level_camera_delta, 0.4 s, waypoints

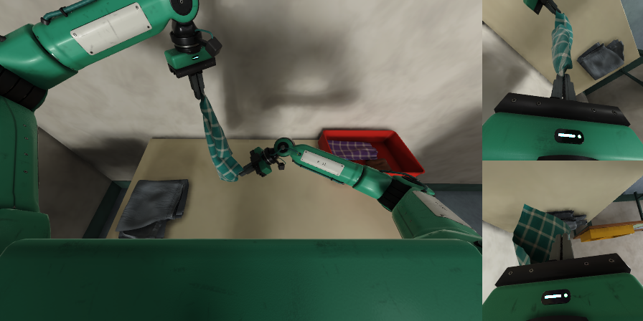R 5 601 362, -77 62 -17, 21 0 -98, 2. L -124 284 445, 0 100 -1, -78 0 -63, 3. Base. Head 0 54. Camera 817, 0 82 58, 100 0 0

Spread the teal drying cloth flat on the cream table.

R565470483504500483499 L522515528503502503499 B500500500 E499500
